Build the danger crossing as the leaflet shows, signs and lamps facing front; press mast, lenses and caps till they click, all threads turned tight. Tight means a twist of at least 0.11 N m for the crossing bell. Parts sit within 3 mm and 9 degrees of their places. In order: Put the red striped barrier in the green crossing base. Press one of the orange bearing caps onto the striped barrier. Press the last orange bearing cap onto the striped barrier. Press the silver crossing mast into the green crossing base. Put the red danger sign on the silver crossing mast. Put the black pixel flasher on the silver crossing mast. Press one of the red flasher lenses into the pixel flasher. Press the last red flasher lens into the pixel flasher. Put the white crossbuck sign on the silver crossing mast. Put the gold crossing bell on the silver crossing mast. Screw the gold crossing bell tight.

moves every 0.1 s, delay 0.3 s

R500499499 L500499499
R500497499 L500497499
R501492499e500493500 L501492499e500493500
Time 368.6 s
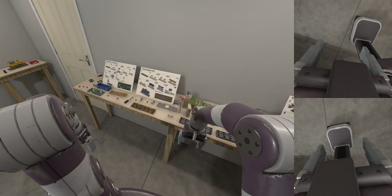C539 R553648327500600501597500474094e552549271 L420637316500600500597500474094e455541271 E515538

R501486499e500485501 L501486499e500485500
R501480499e500480500 L500480499e500480500
R500475499e500479498 L500474499e501479498
R500474499e500478498 L501474499e502479498
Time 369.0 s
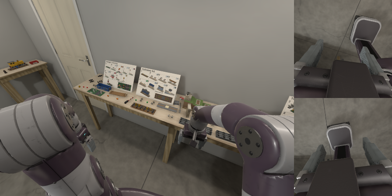C539 R553647327500600501597500474094e552549271 L420637316500600500597500474094e455541271 E515538

R500477499e500479499 L501478499e501480499
R501480499e500481500 L500480499e500480500
R501480500e500480500 L500479499e500480500
R500479499e500480500 L501479499e500479500
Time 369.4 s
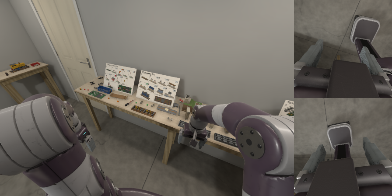C539 R553646327500600501597500474094e552549271 L420636316500600501597500474094e455541270 E515538

R500480499e500480500 L501479499e500479500
R501479499e500479500 L500479499e500479500
R501479499e500479500 L500479499e500480500
R500480499e500480500 L501480499e500480500
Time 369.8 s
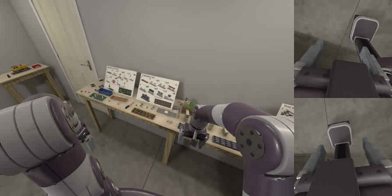C539 R553646327500600501597500474094e552549270 L420636316500600500597500474094e455541270 E515538

R500480499e500480500 L501479499e500480500
R501481499e500480501 L500481499e499480501
R501487499e500482504 L500487499e497481503
R500494499 L501494499e498489503
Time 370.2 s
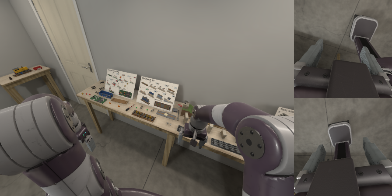C539 R553646327500600501597500474094e552549271 L420636316500600500597500474094e455541270 E515538

hold
hold
hold
hold
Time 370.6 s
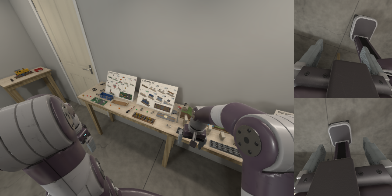C539 R553648327500600501597500474094e552549272 L420638316500600500597500474094e455541271 E515538

hold
B502502499
B507507498
B512512497
B517518495
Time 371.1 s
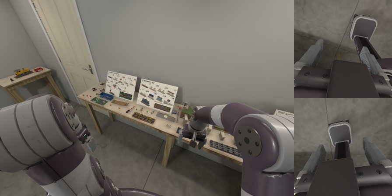C539 R553648327500600501597500474094e552549272 L420637316500600500597500474094e455541271 E515538

B522523494
B527528493
B531532491
B536536490
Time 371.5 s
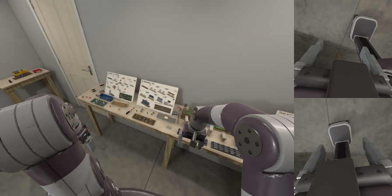C539 R553648327500600501597500474094e550549274 L420637317500600501597501474094e453541274 E515538

B539539489
B542543488
B545546487
B548548487
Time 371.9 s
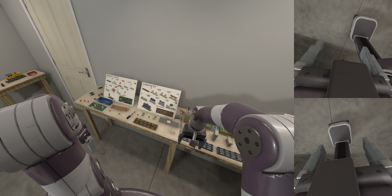C539 R553648327500600501597500474094e550549275 L420637316500600501597500474094e453541275 E515538

B550550486
B550550486
B551552485
B551551486
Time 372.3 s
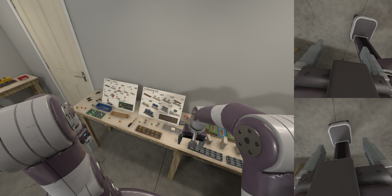C539 R553648327500600501597500474094e550549275 L420637316500600501597500474094e453541275 E515538

B551551486
B549550486
B548549486
B546547487
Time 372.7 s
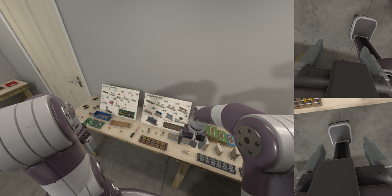C539 R553648327500600501597500474094e551549275 L420637316500600500597500474094e453541275 E515538

B543543488
B540540489
B537537489
B533533490
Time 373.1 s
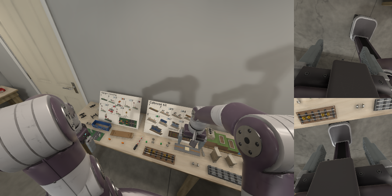C539 R553648327500600500597500474094e551549273 L420638316500600500597500474094e454541273 E515538

B529529492
B523524494
B519520495
B514514496
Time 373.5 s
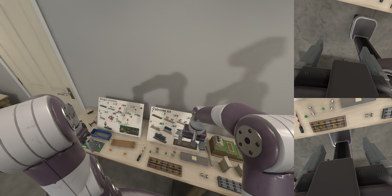C539 R553648327500600501597500474094e552549272 L420638316500600500597500474094e454541272 E515538

B508509497
B503504499
hold
hold
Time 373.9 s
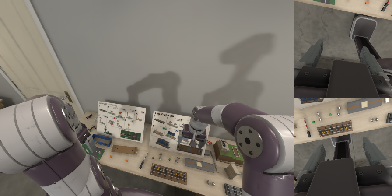C539 R554648326500600500597500474094e553549270 L420638316500600500597500474094e456541270 E515538

hold
hold
E499502
E487518
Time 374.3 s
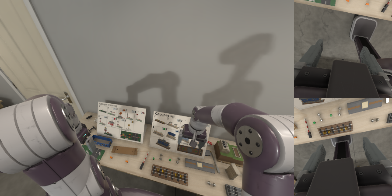C539 R553648327500600501597500474094e552549272 L420637316500600501597500474094e455541271 E515538

E468545
R501499498 E450571
E444581
E453568
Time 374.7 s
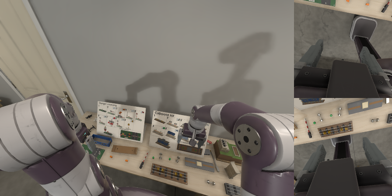C541 R551647329500600501597500477094e551548273 L417637314500600500597500476094e454540270 E514540

hold
hold
hold
hold
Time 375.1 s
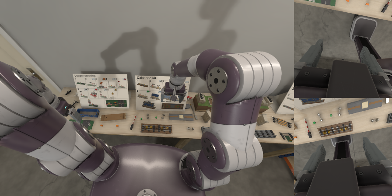C559 R526639341500600501600500498094e539540286 L400629298500600500600500498094e445532262 E502558

hold
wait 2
L509508504500501500500
L518518509500501500496
L526527514500502500500
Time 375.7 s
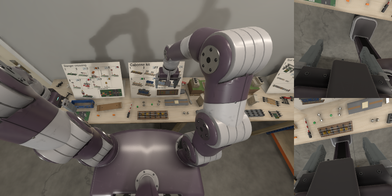C561 R523638342500600501600500501094e537539288 L398628296500600500600500501094e444531261 E500560

L531533517500503500494
L533536519501503500500
Re500499500 L534536519501503500493e494511525
L534536519501503500500e496513530
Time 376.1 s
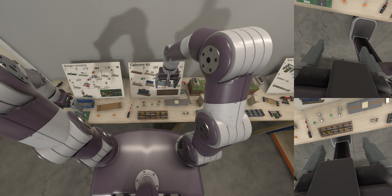C561 R523638342500600501600500501094e537539288 L406637301500600500600500498084e441532267 E500560

Re500499500 L535537519501503499493e497516535
L535537519501503499500
L534536519501503499494
L534536519501503499500
